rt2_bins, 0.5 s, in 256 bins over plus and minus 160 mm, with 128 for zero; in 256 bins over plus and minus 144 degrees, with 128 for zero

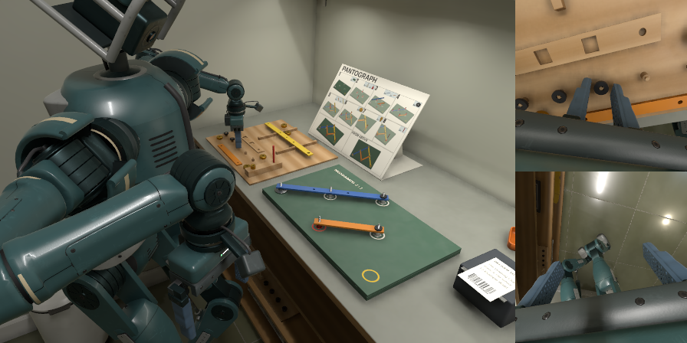R 311 -312 231, -1 0 -100, -38 -92 0, 110. L 92 571 30, 0 0 -100, 24 -97 0, 28. Base. Camera 466 -663 676, -20 83 -52, 97 22 -3

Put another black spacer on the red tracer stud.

0 128 128 128 128 128 128 0 128 128 131 128 128 128 255 128 128 128
